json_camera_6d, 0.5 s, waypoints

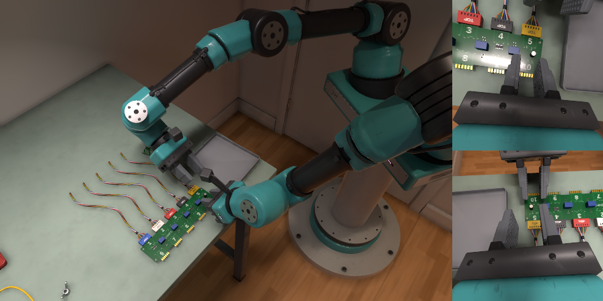R -86 58 900, 68 73 6, -56 57 -60, 34. L -35 127 897, -59 7 81, 61 -61 50, 23. Camera 799, 0 -63 -78
{"right": {"position": [-0.086, 0.058, 0.900], "rotation": [0.469, -0.377, -0.799, -0.562, 0.571, -0.599], "gripper": 0.034}, "left": {"position": [-0.035, 0.127, 0.897], "rotation": [-0.529, -0.787, -0.316, 0.613, -0.612, 0.499], "gripper": 0.023}}

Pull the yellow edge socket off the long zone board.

{"right": {"position": [-0.087, 0.077, 0.896], "rotation": [0.377, -0.322, -0.869, -0.616, 0.613, -0.494], "gripper": 0.034}, "left": {"position": [-0.036, 0.127, 0.897], "rotation": [-0.530, -0.786, -0.317, 0.612, -0.614, 0.498], "gripper": 0.000}}
